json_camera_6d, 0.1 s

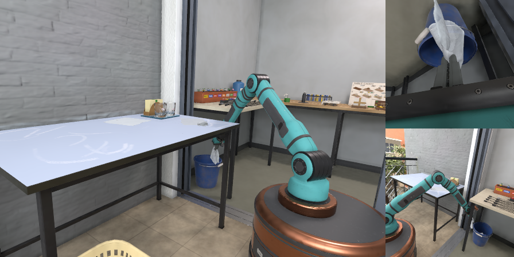R 204 179 2036, -21 75 63, -93 4 -37, 2. Base. Camera 1015, 4 -98 -20
{"arm": {"position": [0.204, 0.179, 2.036], "rotation": [0.301, 0.664, -0.684, -0.930, 0.045, -0.366], "gripper": 0.002}, "base": [0.000, 0.000, 0.000]}

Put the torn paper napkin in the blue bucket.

{"arm": {"position": [0.179, 0.173, 2.100], "rotation": [0.284, 0.714, -0.640, -0.930, 0.042, -0.366], "gripper": 0.002}, "base": [0.000, 0.000, 0.000]}
